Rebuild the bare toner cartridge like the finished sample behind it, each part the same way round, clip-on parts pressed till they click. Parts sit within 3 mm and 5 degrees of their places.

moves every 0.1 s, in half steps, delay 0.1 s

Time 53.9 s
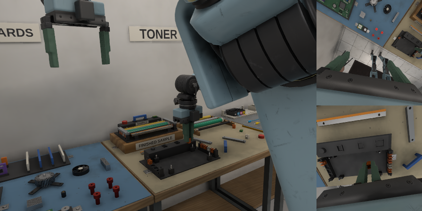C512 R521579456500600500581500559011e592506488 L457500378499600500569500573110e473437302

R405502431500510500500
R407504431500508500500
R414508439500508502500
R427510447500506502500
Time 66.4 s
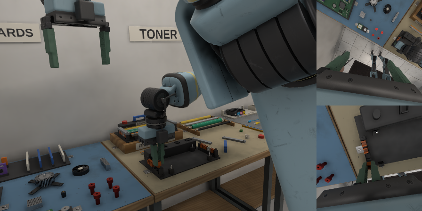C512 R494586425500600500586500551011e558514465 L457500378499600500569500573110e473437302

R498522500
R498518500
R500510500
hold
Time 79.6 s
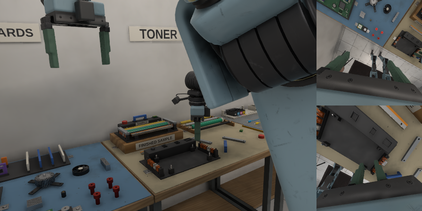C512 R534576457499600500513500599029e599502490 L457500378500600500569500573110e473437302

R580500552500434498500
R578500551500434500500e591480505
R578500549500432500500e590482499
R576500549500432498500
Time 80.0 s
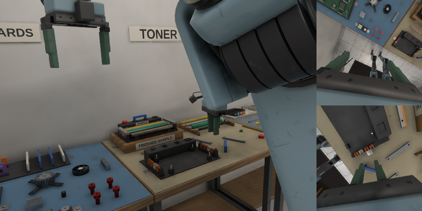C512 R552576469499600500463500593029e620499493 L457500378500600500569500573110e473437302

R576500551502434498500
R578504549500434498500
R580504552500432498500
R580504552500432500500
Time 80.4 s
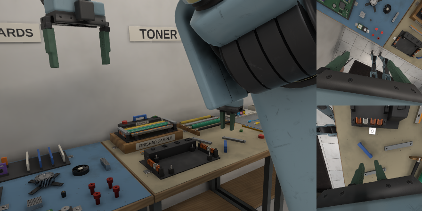C512 R569576479500600500423500563029e640497490 L457500378499600500569500573110e473437302

R582506552500434500500
R585508555500434498500
R587510557500432498500
R592512560500432498500
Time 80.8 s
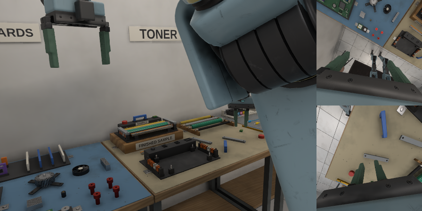C512 R588577491500600499402500518029e658498482 L457500378500600500569500573110e473437302

R596516563502434500500
R598520565502438500500
R598524563500444498500
R587528557500452498500
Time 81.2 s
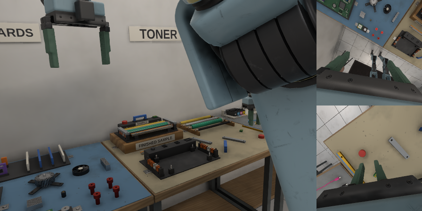C512 R610581505500600500404500471029e672498473 L457500378499600500569500573110e473437302

R572532548500464500500
R553534534500478500500
R532534522502490498500
R514526511
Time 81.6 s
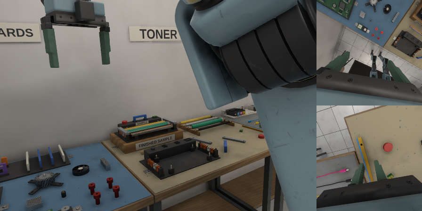C512 R624588514500600499414500450029e676498469 L457500378499600500569500573110e473437302

R504516503500500500500
R500508502
R500502500
hold
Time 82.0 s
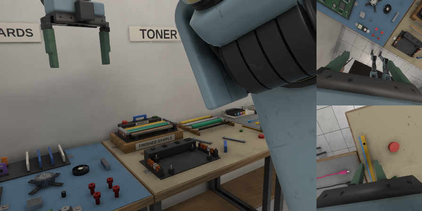C512 R625592515501600500414500449029e674498471 L457500378499600500569500573110e473437302

hold
R500500500
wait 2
R502506500
R502512500
R502512500
R500508500
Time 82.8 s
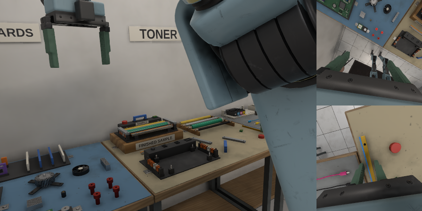C512 R626593515501600500414500449029e674498471 L457500378499600500569500573110e473437302

R500504500
hold
hold
R500500500500500500471
hold
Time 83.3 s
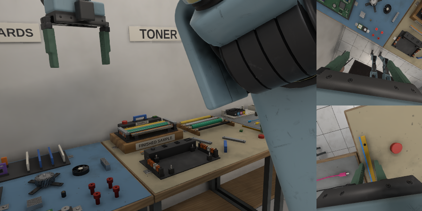C512 R626594515501600500414500449029e674498471 L457500378499600500569500573110e473437302

hold
hold
R500498500
R498486500
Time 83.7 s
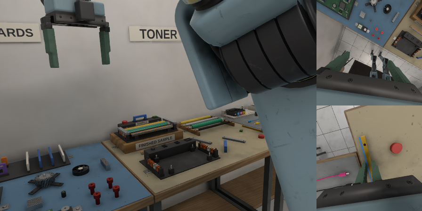C512 R626594515501600500414500449014e674498471 L457500378499600500569500573110e473437302

R493472497500502500500
R468464484500506500500
R441464468500514500500
R413466455500524500500
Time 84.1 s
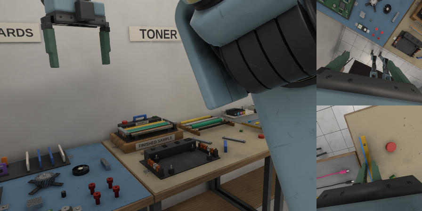C512 R623589513500600500413500451014e675498470 L457500378499600500569500573110e473437302

R396472446500532500500
R389478442500538500500
R387482440500542500500
R387486440500546502500e426504547
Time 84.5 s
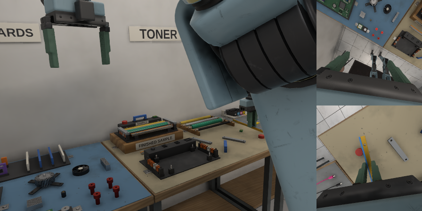C512 R601583503501600500404501472014e667499477 L457500378499600500569500573110e473437302

R387488440500550502500
R388488444500552500500
R391492443500554500500
R391492443500554502500
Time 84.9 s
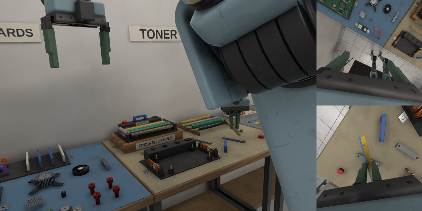C512 R576580490501600500400501508014e648500487 L457500378499600500569500573110e473437302

R393492443500552502500
R390494445500552502500e385510515
R389496442500552502500e380506508
R387496440500550500500
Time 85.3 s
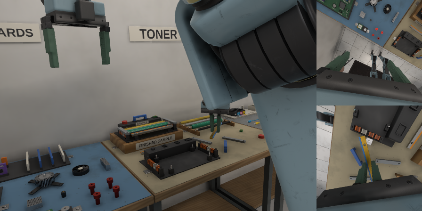C512 R552578477501600500412500547014e624503492 L457500378499600500569500573110e473437302

R389498440500548500500
R389498442500544502500
R391502443500538502500
R400506446500532500500
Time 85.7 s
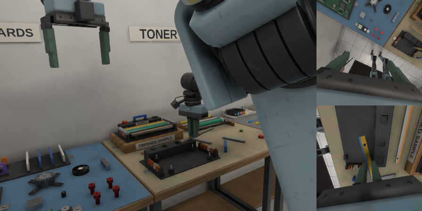C512 R527578465501600500434500575014e597506490 L457500378499600500569500573110e473437302

R415508453500524500500
R435512465500514502500
R455516477
R478516490
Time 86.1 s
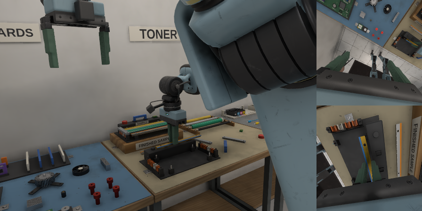C512 R508580455501600500449500586014e578509482 L457500378499600500569500573110e473437302

R493514497502500500500
R500508500
hold
hold
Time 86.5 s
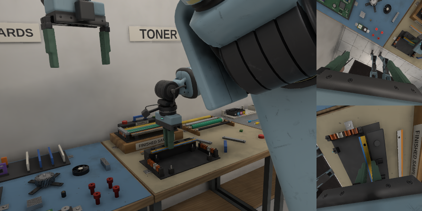C512 R505583453500600501449500586014e575511480 L457500378499600500569500573110e473437302

hold
hold
hold
R500500502
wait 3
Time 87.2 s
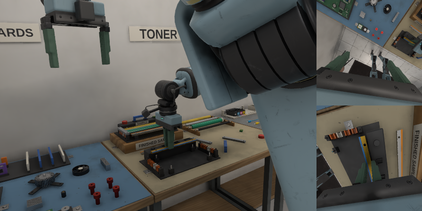C512 R505583453500600501449499586014e575511480 L457500378499600500569500573110e473437302

R500502500
R500506500e498496498
R500508498
R500508500
hold
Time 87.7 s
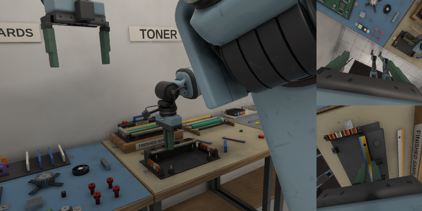C512 R505584453500600501449499586014e575510479 L457500378499600500569500573110e473437302

hold
hold
R500504500498500500510
R500504500498500500509
hold
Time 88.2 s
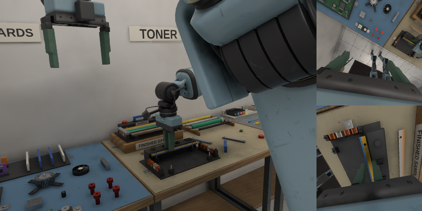C512 R505584453500600500449500586023e575511479 L457500378499600500569500573110e473437302

hold
R499496504
R499480504502500500500
R506464513
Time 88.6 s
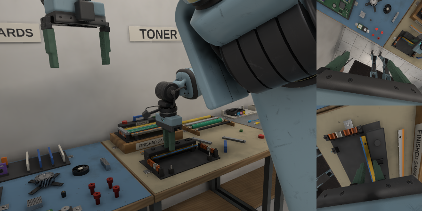C512 R505584454500600500449500586023e575511480 L457500378499600500569500573110e473437302

R514456533504500503500
R523458563506500503500
R532466591509500504500
R536478609511500506500
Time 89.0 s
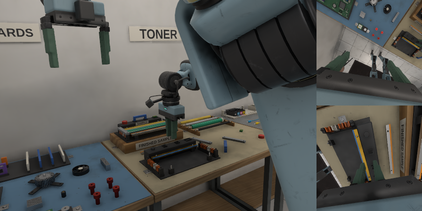C512 R509575464498600504449496586023e580506483 L457500378499600500569500573110e473437302

R538486613513500509500
R538490613515500509500
R538494613517500509500
R537500615519500510500e560488515
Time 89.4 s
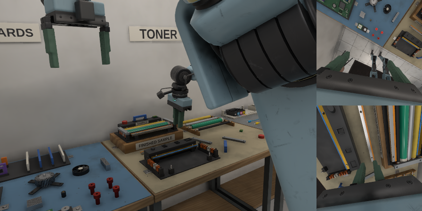C512 R517572488492599514450484585023e595503489 L457500378499600500569500573110e473437302

R537502617519500510500
R535504615518500512500
R535508615518500512500
R535510615517500509500
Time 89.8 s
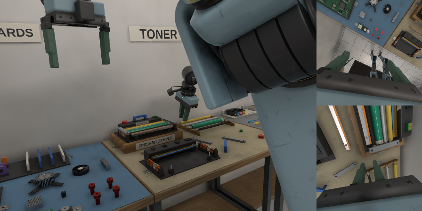C512 R526572514484595527451468582023e607501492 L457500378499600500569500573110e473437302

R535512615517500509500
R534518612517500509500
R532524612515500509500
R529528603513500509500e502514498
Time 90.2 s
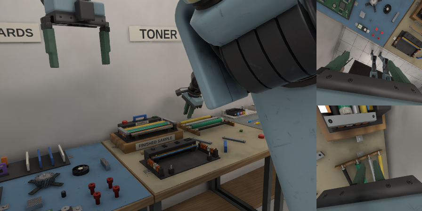C512 R533576539478590538454456577023e614504492 L457500378499600500569500573110e473437302

R524532590511500506500
R516536568507500503500
R508536546504500503500
R501530527
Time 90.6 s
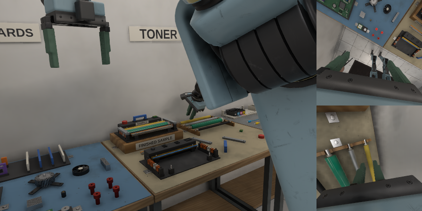C512 R539583557475586544455449574023e613508492 L457500378499600500569500573110e473437302

R498520512
R497512504
R498504502
hold
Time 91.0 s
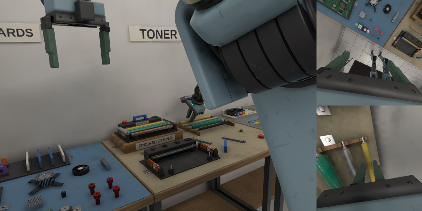C512 R539587560475586545455449573023e609512491 L457500378499600500569500573110e473437302

hold
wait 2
R495510503500500500507
R493518507
R493518505
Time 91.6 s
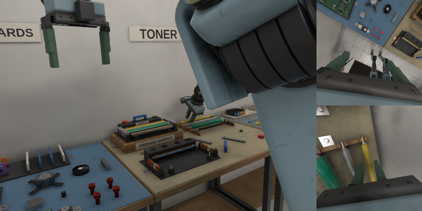C512 R538588560474586545455449573030e608512491 L457500378499600500569500573110e473437302

R495512505
hold
hold
hold
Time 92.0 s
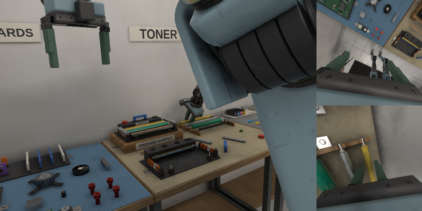C512 R537590561474586545456449573030e605514490 L457500378499600500569500573110e473437302

R500500500500500500495
hold
R500500500500500500495
hold
R500500500500500500495
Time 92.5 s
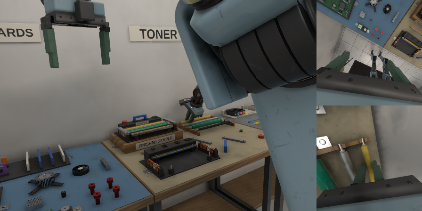C512 R537590561474586545456449573021e605514490 L457500378499600500569500573110e473437302

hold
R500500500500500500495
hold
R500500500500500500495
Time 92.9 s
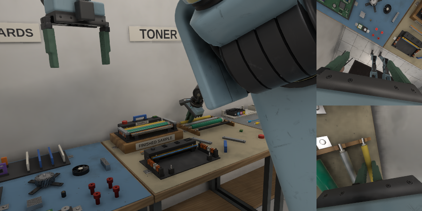C512 R537590561474586545456449573015e605514490 L457500378499600500569500573110e473437302

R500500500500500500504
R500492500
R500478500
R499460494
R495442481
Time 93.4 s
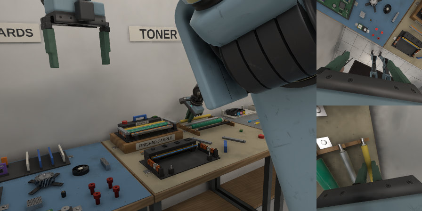C512 R537587561474586545456449573015e606513490 L457500378499600500569500573110e473437302

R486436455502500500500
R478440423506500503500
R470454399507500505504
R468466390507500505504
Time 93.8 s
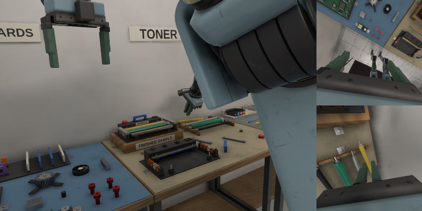C512 R533574548473584547457446572009e614506492 L457500378500600500569500573110e473437302

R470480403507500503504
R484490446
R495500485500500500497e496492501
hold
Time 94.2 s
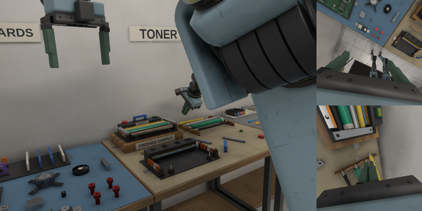C512 R528570532471581551458442569000e617504493 L457500378500600500569500573110e473437302

hold
hold
R500500500500500500534
hold
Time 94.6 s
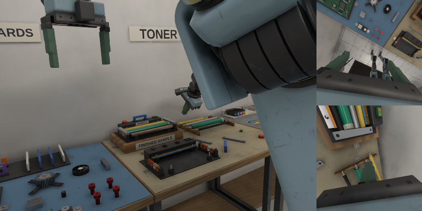C512 R528570532471581550458442570000e617503493 L457500378499600500569500573110e473437302

hold
hold
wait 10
R500500498
hold
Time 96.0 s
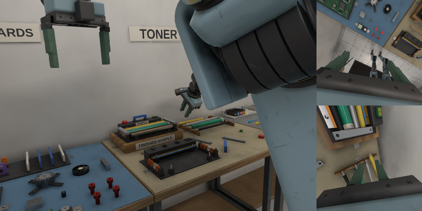C512 R528570532471581550458442570034e617503493 L457500378499600500569500573110e473437302

hold
hold
R502496509500498500495
R507492518498496500500
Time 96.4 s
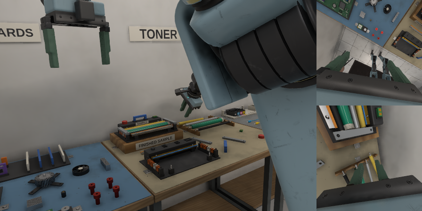C512 R528570532471581550458442570034e617503493 L457500378499600500569500573110e473437302

R516498536492492499495
R523510549486488497500
R525524560482482497500
R525534564480476496500
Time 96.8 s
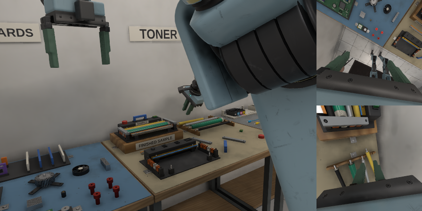C512 R532571541469585542452448570024e619502493 L457500378499600500569500573110e473437302

R519544559482478499500
R511550547486482499500
R502548531492488500500
R495540517498494500500
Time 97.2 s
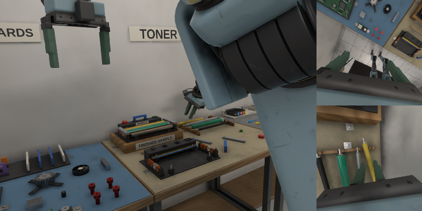C512 R536581553465590526441457569024e613508492 L457500378499600500569500573110e473437302

R495528507500498500500
R495514503
R498508502
hold
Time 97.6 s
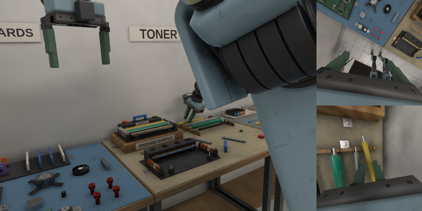C512 R535586554464590525440457568024e608512491 L457500378499600500569500573110e473437302

hold
hold
hold
R495510505
R493518507
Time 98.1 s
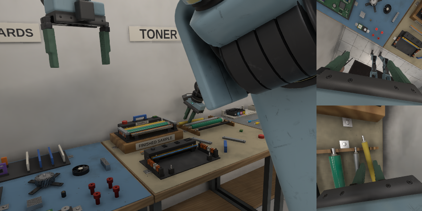C512 R535587554464590525440457568024e608513491 L457500378499600500569500573110e473437302

R493518505
R495512505
hold
R498502500
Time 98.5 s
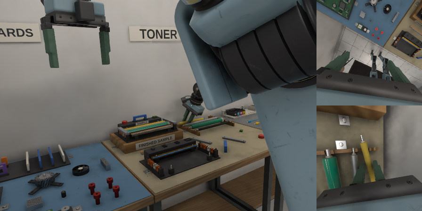C512 R533590555464590525440457568024e604515489 L457500378499600500569500573110e473437302

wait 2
R500500500500500500495
hold
R500500500500500500495
R502500500500500500495
